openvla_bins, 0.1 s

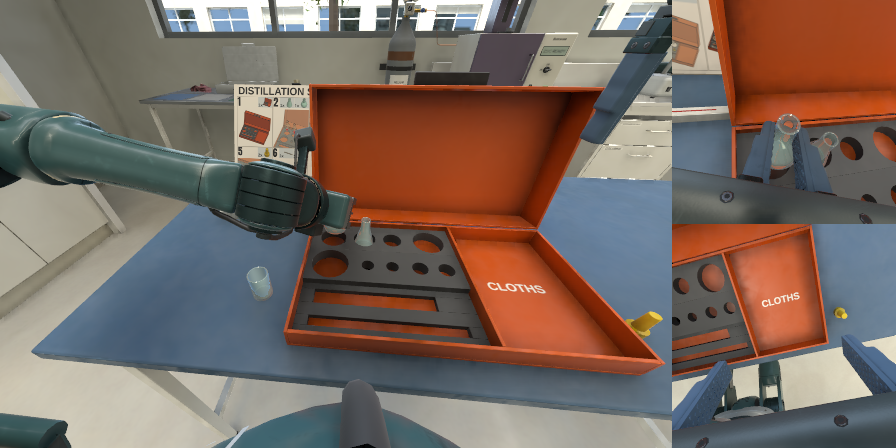R 325 -92 228, 0 79 61, 100 5 -7, 110. L -3 -30 432, 30 -1 95, 92 25 -29, 19. Base. Head 5 38. Camera 349, 0 -79 -61

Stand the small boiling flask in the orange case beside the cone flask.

128 128 128 128 128 128 255 127 130 129 128 128 128 36 128 128 128 128 128
